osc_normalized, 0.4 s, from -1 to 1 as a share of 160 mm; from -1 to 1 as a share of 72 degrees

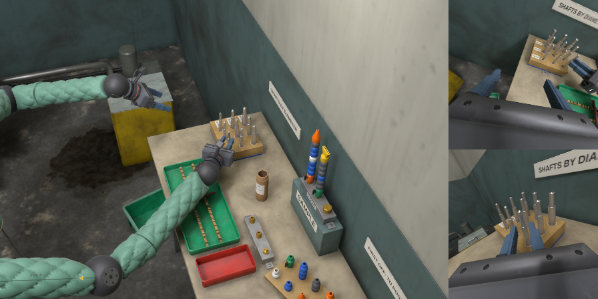R 860 543 103, 36 92 -14, 93 -36 0, 24. L 616 679 187, 73 30 -61, 41 -91 4, 90. Base. Camera 861 -853 1459, -1 71 -71, 100 -1 -2

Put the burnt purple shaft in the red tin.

[-0.116, -0.263, 0.035, -0.035, 0.053, -0.043, 0.51, 0.002, -0.004, 0.002, 0.000, 0.000, 0.000, -0.64, 0.000, 0.000, 0.000]
